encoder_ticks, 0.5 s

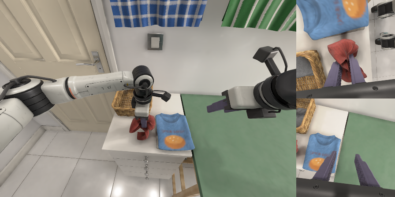R joints 92 72 -73 143 -103 91 70, 401 -255 1042, 50 0 -87, 0 -100 0, 51. L joints 81 15 -87 92 -99 91 -18, 439 18 891, 0 0 -100, -100 8 0, 18. Torso joints 372. Base. Head 0 45. Camera 151 -1 1344, 71 0 -71, 0 -100 0
3090,2865,1217,3672,874,3079,2839,51,2966,2224,1058,3099,923,3084,1846,18,372,0,0,2048,2047,2559

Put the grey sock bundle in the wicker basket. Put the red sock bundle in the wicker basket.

3090,2865,1217,3672,874,3078,2839,51,2935,2260,1036,3112,892,3048,1828,17,372,0,0,2048,2046,2557
